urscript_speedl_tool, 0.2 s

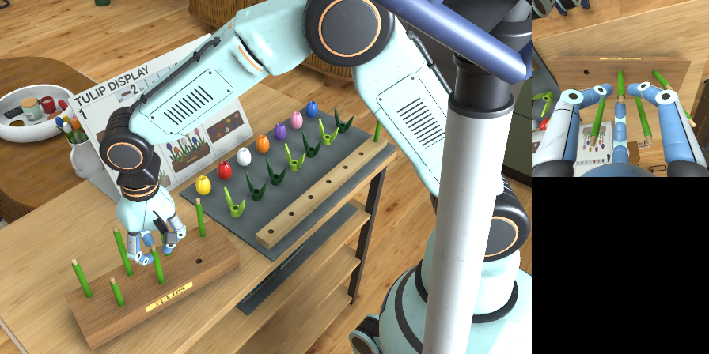R -203 678 542, -2 100 1, -99 -2 -12, 25, tips 0 -21 147, 18 10 146, -18 10 147. Base. Camera 833, 0 68 73, 100 0 0

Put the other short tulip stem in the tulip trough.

speedl(in_tool([-0.037, -0.045, -0.168, 0.00, 0.00, 0.00]), a=5)
rq_move(209)
set_thumb([0.000, 0.000, 0.000])
set_index([0.000, 0.000, 0.000])
set_middle([0.000, 0.000, 0.000])
set_base([0.000, 0.000, 0.00])
